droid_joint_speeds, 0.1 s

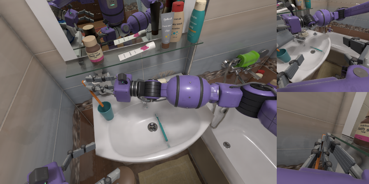R joints 76 34 -63 86 -147 -5 33, 650 231 1167, 39 92 6, 92 -39 1, 9. L joints -16 68 31 133 125 -54 142, 359 213 1147, 34 -84 -42, -85 -46 25, 128. Torso joints 511. Camera 239 112 1541, 64 -11 -76, -27 -96 -10

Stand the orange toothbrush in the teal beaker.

[0.12, -0.12, -0.18, -0.27, 0.11, -0.31, -0.07, 1.00, 0.00, 0.00, -0.02, 0.00, -0.01, 0.01, 0.00, 0.00, 0.003]
